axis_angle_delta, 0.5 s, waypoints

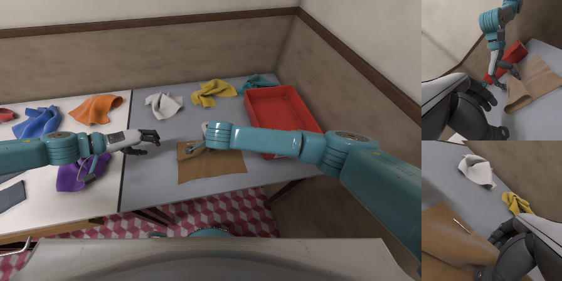R 477 8 19, -1 0 -100, 99 16 -1, 45, tips 15 17 124, 21 77 125, 4 77 125. L 422 206 78, 25 -35 -91, -43 80 -42, 40, tips 15 -19 124, 21 -74 125, 4 -74 125. Base. Head 0 57. Camera 143 0 556, 54 0 -84, 0 -100 0

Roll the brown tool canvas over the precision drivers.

right position: 0.4 0.0 0.0; gripper: 4.3; thumb: 0.0 0.3 0.0; index: 0.0 -0.2 0.0; middle: 0.0 0.0 0.0
left gripper: 4.0; thumb: 0.0 0.1 0.0; index: 0.0 0.0 0.0; middle: 0.0 0.0 0.0
base: 0.0 0.0 0.0
